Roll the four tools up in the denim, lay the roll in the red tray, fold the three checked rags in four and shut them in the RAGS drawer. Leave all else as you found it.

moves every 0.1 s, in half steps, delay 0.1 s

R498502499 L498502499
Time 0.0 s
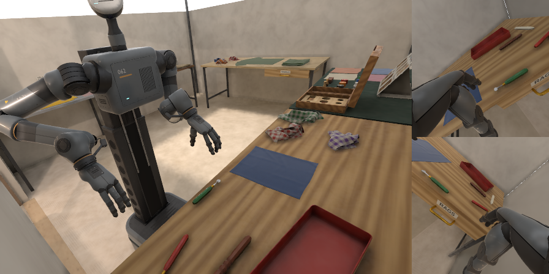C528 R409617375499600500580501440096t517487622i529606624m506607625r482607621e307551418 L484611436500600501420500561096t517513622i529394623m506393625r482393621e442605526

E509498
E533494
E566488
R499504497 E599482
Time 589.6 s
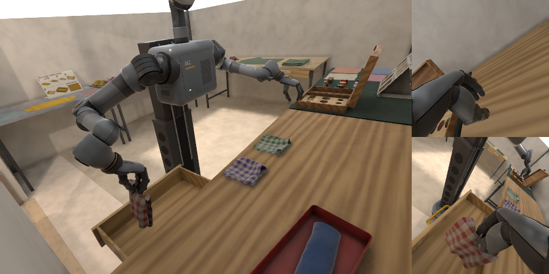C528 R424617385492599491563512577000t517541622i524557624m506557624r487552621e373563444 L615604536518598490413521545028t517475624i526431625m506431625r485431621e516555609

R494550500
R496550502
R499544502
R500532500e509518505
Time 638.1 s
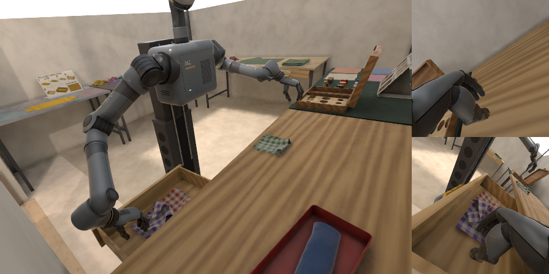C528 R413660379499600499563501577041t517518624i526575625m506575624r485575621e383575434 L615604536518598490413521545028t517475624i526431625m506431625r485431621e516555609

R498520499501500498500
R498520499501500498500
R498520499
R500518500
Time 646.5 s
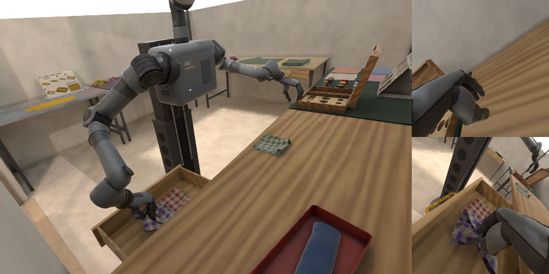C528 R423653390497600497563504577000t518543621i524558624m506558624r487553621e379572444 L615604536518598490413521545028t517475624i526431625m506431625r485431621e516555609

R500498500
hold
hold
hold
hold
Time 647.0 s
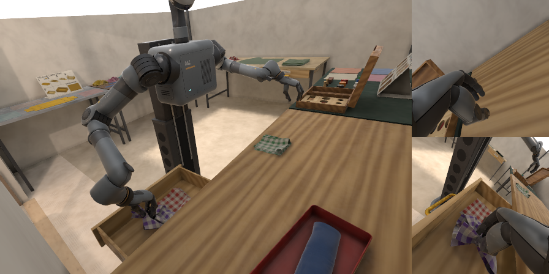C528 R423651390496600496563505577000t518543621i524558624m506558624r487553621e378571444 L615604536518598490413521545028t517475624i526431625m506431625r485431621e516555609

R500500500
R498490499
R498476496
R497460495
R496446492
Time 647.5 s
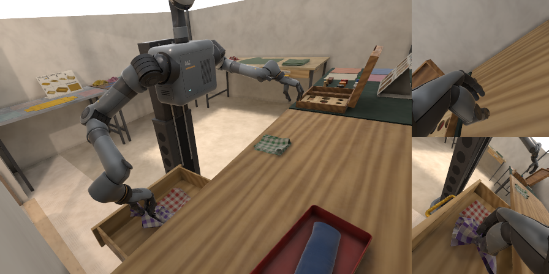C528 R423647389496600496563505577000t518543621i524558624m506558624r487553621e378570444 L615604536518598490413521545028t517475624i526431625m506431625r485431621e516555609

R498442493
R498442493
R498442490
R498442490
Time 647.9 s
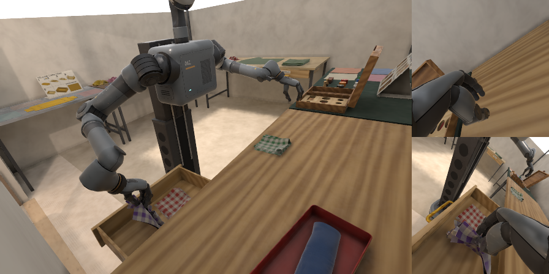C528 R422634387496600496563505577000t518543621i524558624m506558624r487553621e375566445 L615604536518598490413521545028t517475624i526431625m506431625r485431621e516555609

R501442490
R501442490
R501442490501500498500
R502444488
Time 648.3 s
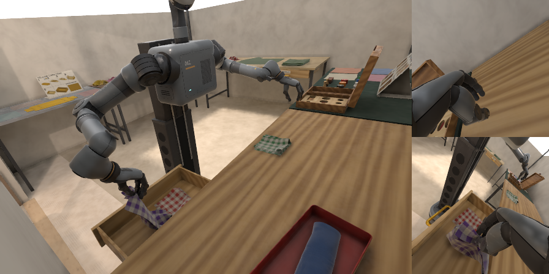C528 R422622385497600496563505577000t518543621i524558624m506558624r487553621e374563444 L615604536518598490413521545028t517475624i526431625m506431625r485431621e516555609

R503444487504500498500
R504442485504500498500
R506444484504500498500
R507446485503500497500
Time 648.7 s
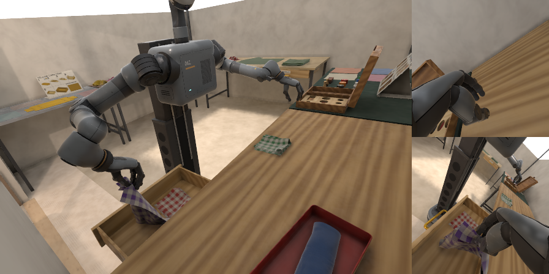C528 R423608382498600498563503577000t518543621i524558624m506558624r487553621e373561441 L615604536518598490413521545028t517475624i526431625m506431625r485431621e516555609

R507456488503500497500e495476478
R505468491e490462481
R502484494e493474489
Re498490496
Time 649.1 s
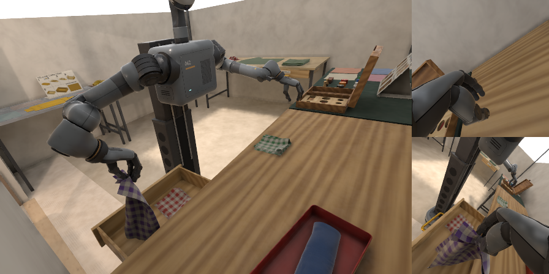C528 R424599380499600500563501578000t518543621i524558624m506558624r487553621e372556436 L615604536518598490413521545028t517475624i526431625m506431625r485431621e516555609

R500502500501500498500
hold
hold
hold
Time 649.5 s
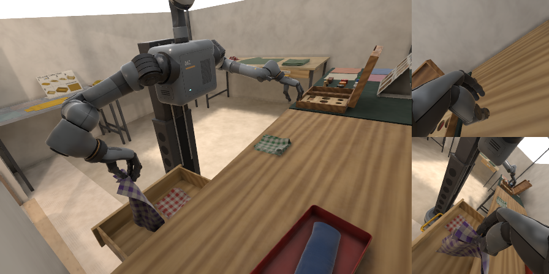C528 R424599380500600500563500578000t518543621i524558624m506558624r487553621e372554436 L615604536518598490413521545028t517475624i526431625m506431625r485431621e516555609

hold
hold
hold
hold
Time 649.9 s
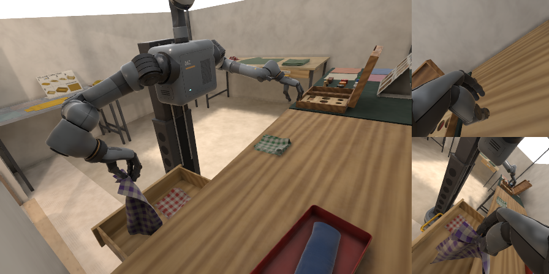C528 R424599380500600500563500578000t518543621i524558624m506558624r487553621e372555436 L615604536518598490413521545028t517475624i526431625m506431625r485431621e516555609

hold
hold
hold
hold
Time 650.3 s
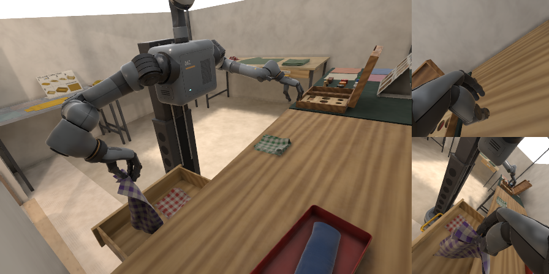C528 R424599380500600500563500578000t518543621i524558624m506558624r487553621e372555436 L615604536518598490413521545028t517475624i526431625m506431625r485431621e515555609

hold
hold
hold
hold
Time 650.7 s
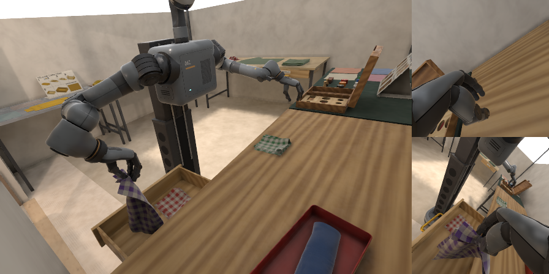C528 R424599380500600500563500578000t518543621i524558624m506558624r487553621e372555436 L615604536518598490413521545028t517475624i526431625m506431625r485431621e516555609

hold
hold
hold
hold
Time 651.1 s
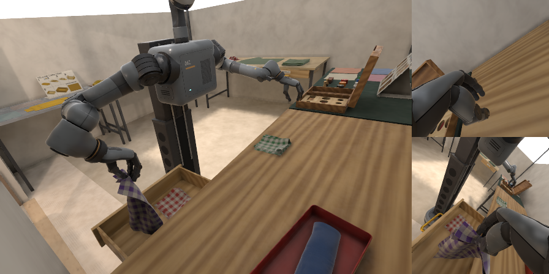C528 R424599380500600500563500578000t518543621i524558624m506558624r487553621e372555436 L615604536518598490413521545028t517475624i526431625m506431625r485431621e516555609

hold
hold
hold
hold
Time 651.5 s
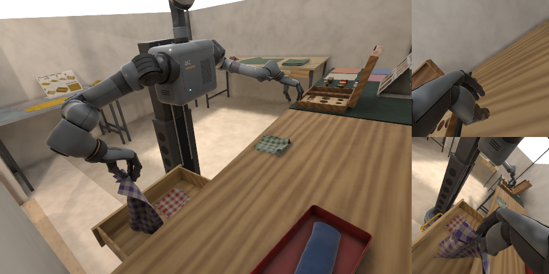C528 R424599380500600500563500578000t518543621i524558624m506558624r487553621e372555436 L615604536518598490413521545028t517475624i526431625m506431625r485431621e516555609

hold
hold
R501488498
R505470497501500498500
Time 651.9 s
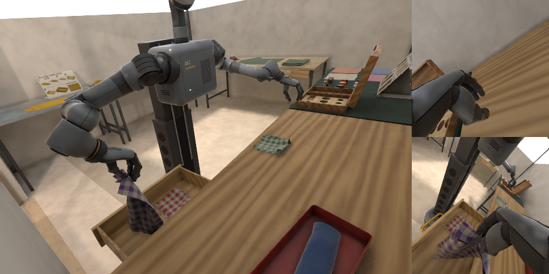C528 R424598380500600500563500578000t518543621i524558624m506558624r487553621e372555436 L615604536518598490413521545028t517475624i526431625m506431625r485431621e516555609

R511452493504500498500
R516442490504500498500
R520442488504500498500
R524448487503500497500
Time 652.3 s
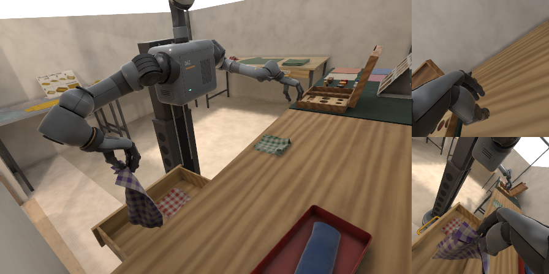C528 R427587378501600502563497578000t518543621i524558624m506558624r487553621e372553432 L615604536518598490413521545028t517475624i526431625m506431625r485431621e516555609

R529456485503500497500
R533464483504500498500e508482465
R538468483e511478462
R545472481501500498500e512462458
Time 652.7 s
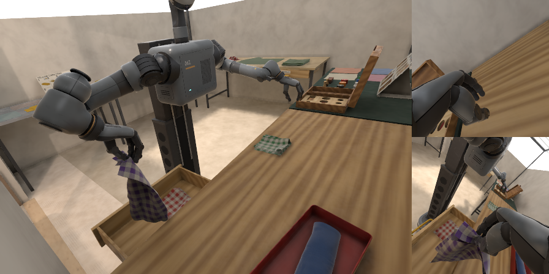C528 R433578375503600505563495577000t518543621i524558624m506558624r487553621e374550425 L615604536518598490413521545028t517475624i526431625m506431625r485431621e515555609

R555476478e512452458
R561480481501500498500e517456455
R564486480
R562492479
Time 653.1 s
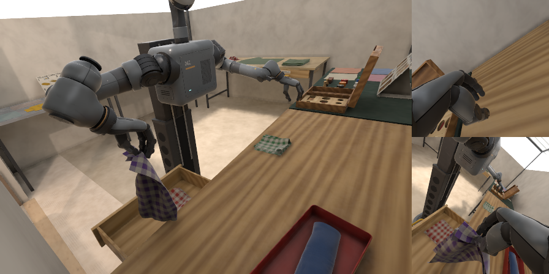C528 R446572371503600506563494578000t518543621i524558624m506558624r487553621e377541415 L615604536518598490413521545028t517475624i526431625m506431625r485431621e516555609

R559496479
R557502482
R558502484
R558502484
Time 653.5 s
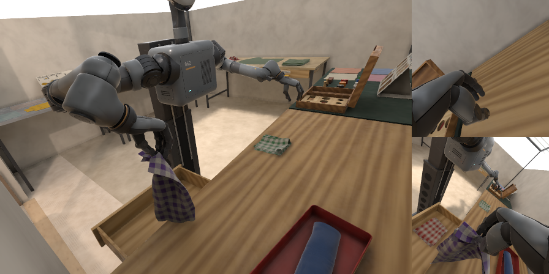C528 R458571366503600506563494578000t518543621i524558624m506558624r487553621e384536406 L615604536518598490413521545028t517475624i526431625m506431625r485431621e516555610

R560502482
R561504483
R563504485
R561504486
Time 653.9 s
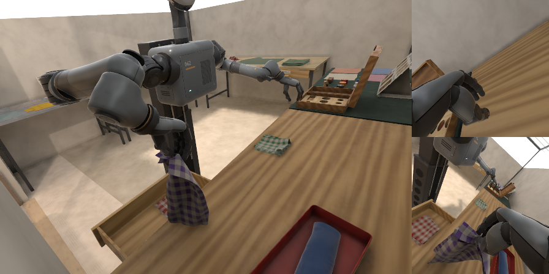C528 R472572363503600506563494577000t518543621i524558624m506558624r487553621e392528398 L615604536518598490413521545028t517475624i526431625m506431625r485431621e516555610

R549504489498500499500
R536502491497500500500e529462488
R519502496e516480493
hold
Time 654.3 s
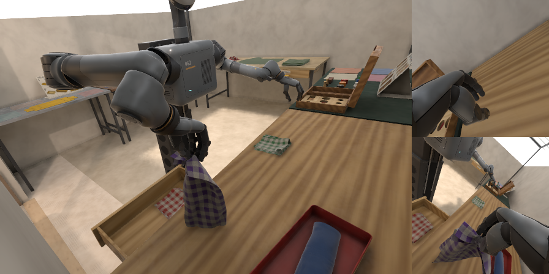C528 R481572360502600504563495578000t518543621i524558624m506558624r487553621e401517393 L615604536518598490413521545028t517475624i526431625m506431625r485431621e516555609

hold
hold
hold
hold
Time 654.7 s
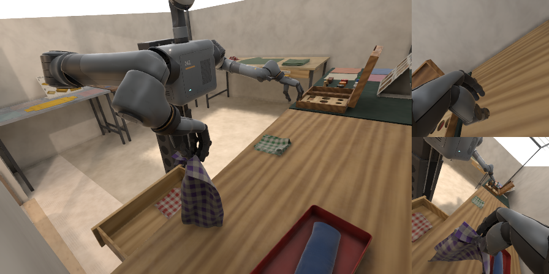C528 R481572360503600504563495577000t518543621i524558624m506558624r487553621e401516393 L615604536518598490413521545028t517475624i526431625m506431625r485431621e516555609

hold
hold
hold
hold
